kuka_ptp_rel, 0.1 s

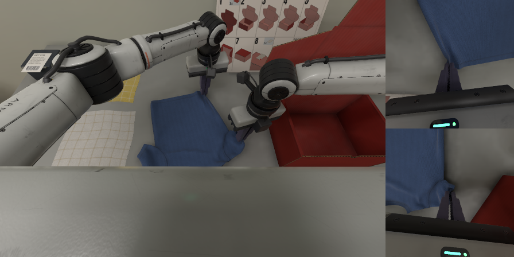R joints 86 44 -105 122 78 -77 63, 357 -164 37, 1 -1 -100, 29 -96 1, 5. L joints 76 -8 -86 45 71 -81 64, 569 -45 28, 10 0 -99, -19 98 -1, 2. Torso joints 345. Base. Head 0 62. Camera 134 0 515, 47 0 -88, 0 -100 0

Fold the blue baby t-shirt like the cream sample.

R: PTP_REL {A1 0.51, A2 -1.02, A3 0.17, A4 0.42, A5 0.05, A6 -1.24, A7 1.38}
R: GRIP(7.2)
L: PTP_REL {A1 -0.08, A2 1.14, A3 0.38, A4 1.63, A5 0.13, A6 0.23, A7 0.34}
L: GRIP(0.0)
